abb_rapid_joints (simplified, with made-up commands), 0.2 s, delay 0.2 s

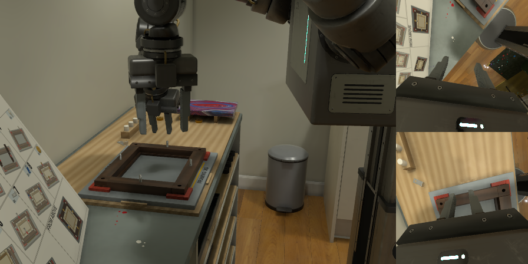R joints 107 4 -128 107 -72 13 105, 460 -182 92, -6 -37 -93, -99 16 -1, 30. L joints 132 33 -123 134 -61 19 112, 399 236 236, 0 0 -100, -96 -28 0, 62. Torso joints 801. Base. Camera 300 968 472, 5 -95 -32, -100 -5 1
T_ROB_R: MoveAbsJ [107.2,4.4,-128.0,106.6,-71.8,12.7,104.5], v10, fine, tool0;
T_ROB_R: g_MoveTo 30.4;
T_ROB_L: MoveAbsJ [132.0,33.3,-123.3,134.2,-60.5,19.4,111.8], v10, fine, tool0;
T_ROB_L: g_MoveTo 61.7;
Set_torso [800.9];
Set_base [0.0,0.0,0.0];

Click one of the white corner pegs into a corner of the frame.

T_ROB_R: MoveAbsJ [107.7,22.7,-130.6,100.9,-65.6,8.8,82.4], v400, fine, tool0;
T_ROB_L: MoveAbsJ [132.0,33.4,-123.3,134.3,-60.5,19.4,111.8], v10, fine, tool0;
